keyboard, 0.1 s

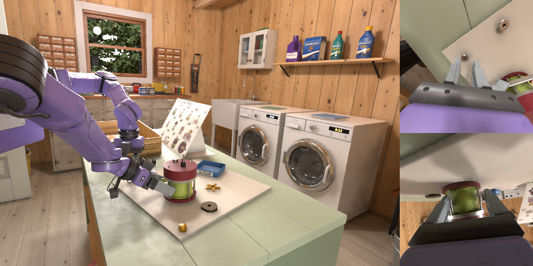R -102 342 681, 70 56 44, -53 0 85, 80. L -239 331 767, 1 100 0, 100 -1 -1, 29. Base. Camera 394, 1 23 97, 100 -4 0

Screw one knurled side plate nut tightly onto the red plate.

R> x10 L> f1
